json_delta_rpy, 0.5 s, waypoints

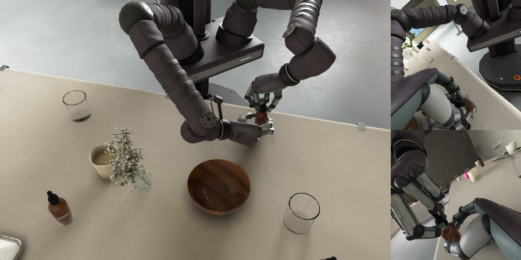R 583 -138 44, -35 87 -36, 93 38 1, 28, tips 17 17 140, 23 61 141, 7 60 141, -9 37 57, -23 36 52. L 579 -134 91, 1 -1 -100, 81 59 0, 17, tips 16 -25 140, 24 -57 140, 6 -57 140, -9 -36 58, -23 -35 52. Camera 1112 -700 791, -59 35 -73, 51 86 -1

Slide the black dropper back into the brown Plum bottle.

{"right": {"position": {"x": -0.8, "y": 0.2, "z": -3.1}, "rotation": {"roll": -0.3, "pitch": 0.2, "yaw": 0.0}, "grip": 0.12, "thumb": {"thumb_x": 1.7, "thumb_y": 42.2, "thumb_z": -14.9}, "index": {"index_x": -3.0, "index_y": -20.7, "index_z": -8.3}, "middle": {"middle_x": -1.5, "middle_y": -22.8, "middle_z": -11.0}, "ring": {"ring_x": 0.0, "ring_y": 0.0, "ring_z": -0.1}, "little": {"little_x": 0.0, "little_y": 0.1, "little_z": 0.0}}, "left": {"position": {"x": -0.7, "y": 1.2, "z": -0.6}, "rotation": {"roll": 0.2, "pitch": 0.6, "yaw": -2.9}, "grip": 0.29, "thumb": {"thumb_x": -0.8, "thumb_y": 7.0, "thumb_z": 0.0}, "index": {"index_x": 0.1, "index_y": -9.0, "index_z": -0.4}, "middle": {"middle_x": 0.0, "middle_y": -8.3, "middle_z": 0.0}, "ring": {"ring_x": 0.0, "ring_y": 3.0, "ring_z": 7.0}, "little": {"little_x": 1.0, "little_y": 3.0, "little_z": 6.0}}}
